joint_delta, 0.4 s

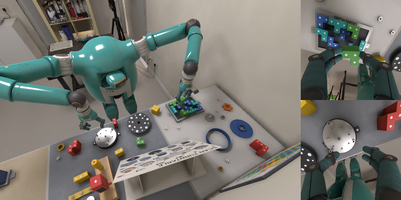R joints 118 72 -107 131 -80 66 7, 342 -186 116, 1 -1 -100, -35 -94 1, 56, tips 0 -37 145, 12 36 146, -12 36 146. L joints 113 97 -108 118 -77 73 -37, 380 365 130, 1 -1 -100, 23 -97 1, 39, tips 0 28 145, 12 -28 146, -12 -28 146. Torso joints 476. Base. Camera 818 -41 787, -60 25 -76, 40 91 -2

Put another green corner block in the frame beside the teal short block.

R501501500501500501500501t500500500i500500500m500500500 L457541470467479462283485t500490497i500508498m500508498 B500500500
